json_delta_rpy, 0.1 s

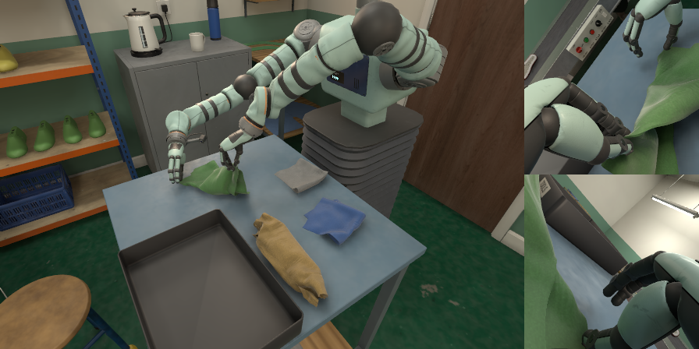R 708 -55 26, 27 46 -85, 42 74 53, 38, tips 12 14 104, 17 65 105, 4 65 105. L 580 72 103, 1 0 -100, -99 17 -1, 0, tips 13 -31 105, 18 -41 105, 5 -40 105. Base. Camera 854 686 576, -41 -68 -60, -85 52 -1

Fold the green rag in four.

{"right": {"position": {"x": 0.2, "y": 0.3, "z": -0.1}, "grip": 0.55}, "left": {"position": {"x": 0.1, "y": 2.7, "z": -3.4}}}
